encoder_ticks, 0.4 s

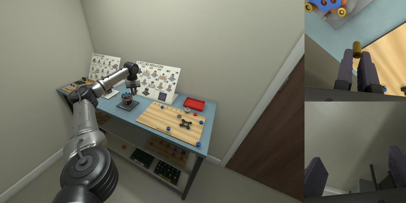R joints -8 112 26 114 -63 95 -148, 377 -427 292, 0 0 -100, 0 -100 0, 94. L joints 94 117 -81 77 86 -101 55, 115 815 157, 1 0 -100, 99 11 1, 12. Torso joints 293. Base. Head 84 35. Camera 169 88 580, 9 82 -57, 99 -10 0
1958,3326,2340,3349,1334,3132,367,94,3112,3384,1128,2921,3024,896,2676,12,293,0,0,2048,3004,2446

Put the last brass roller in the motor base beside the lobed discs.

1955,3325,2342,3349,1332,3133,368,94,3079,3422,1128,2864,3034,922,2619,9,294,0,0,2048,3003,2446
